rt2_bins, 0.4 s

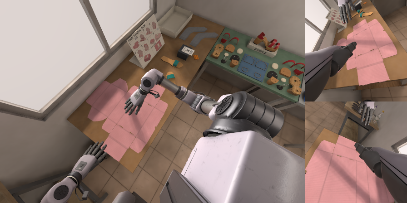R 394 -208 1055, -3 -8 -100, 34 94 -9, 29, tips 58 103 75, 30 141 100, 5 153 102, -20 144 98, -44 120 88. L 394 207 1054, -3 8 -100, -34 93 9, 28, tips 55 -104 74, 30 -141 100, 5 -153 102, -20 -145 97, -44 -120 89. Base. Camera 191 -46 1752, 20 -30 -93, -83 -56 0

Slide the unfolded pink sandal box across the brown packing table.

0 128 128 128 128 128 128 180 130 127 128 128 128 128 128 128 128 128 128 128 128 128 128 128 128 128 128 128 128 180 128 128 128 128 128 128 128 128 128 128 128 128 128 128 128 103 95 127
